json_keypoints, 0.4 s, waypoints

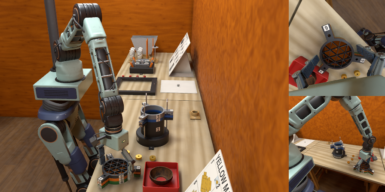R 323 -429 22, 0 0 -100, -83 56 0, 138. Base. Camera 505 -1315 718, -7 92 -39, 100 7 -1
{"arm": {"points": [322.9, -429.5, 142.2, 388.5, -473.5, 22.2, 257.8, -384.8, 22.2]}, "base": [0.0, 0.0, 0.000]}

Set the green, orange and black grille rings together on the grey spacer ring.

{"arm": {"points": [322.8, -429.3, 138.7, 371.9, -462.2, 18.8, 274.3, -395.9, 18.7]}}
